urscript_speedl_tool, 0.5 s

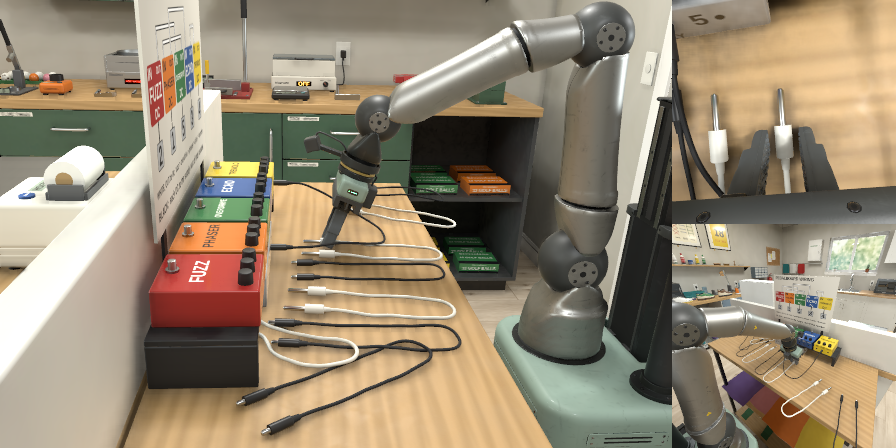R -1 392 980, -34 94 0, 0 0 100, 24. Camera 409, 1 35 94, 100 -3 0

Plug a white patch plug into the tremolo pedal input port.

speedl(in_tool([-0.001, 0.000, 0.002, 0.00, 0.00, 0.00]), a=5)
rq_move(245)
